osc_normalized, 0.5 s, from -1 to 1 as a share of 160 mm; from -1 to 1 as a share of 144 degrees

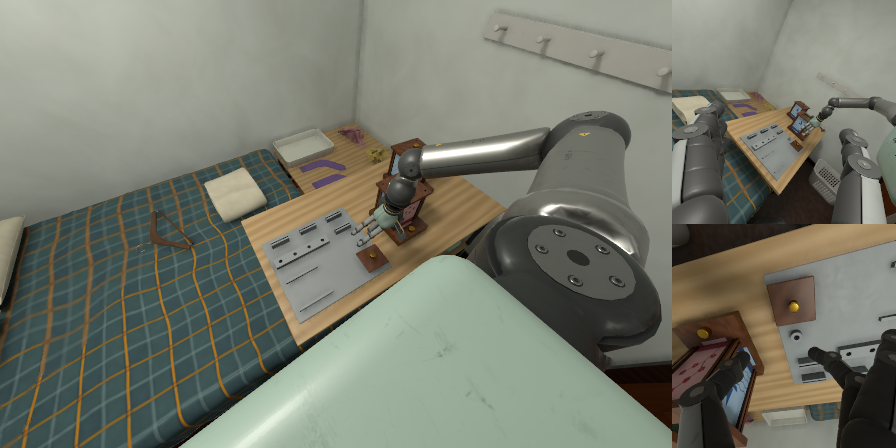R 399 -443 187, 14 -4 -99, 20 98 -1, 67, tips 0 -49 145, 23 102 130, 0 36 147, -23 102 129. L 374 317 559, 51 -85 -9, -78 -51 38, 126, tips 0 76 145, 23 -74 147, 0 -74 147, -23 -74 147. Base. Head -35 53. Camera 114 -42 843, 49 -34 -80, -57 -82 0

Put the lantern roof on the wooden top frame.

[-0.105, 0.162, -0.551, -0.002, -0.019, -0.022, 0.18, 0.000, 0.045, -0.002, 0.000, 0.000, 0.000, 0.000, -0.056, -0.008, 0.000, -0.010, 0.007, 0.000, 0.000, 0.000, 0.000, 0.000, 0.000, -1.00, 0.000, 0.000, 0.000, 0.000, 0.000, 0.000, 0.000, 0.000, 0.000, 0.000, 0.000, 0.000, 0.000, 0.000, 0.000, 0.000, 0.000]
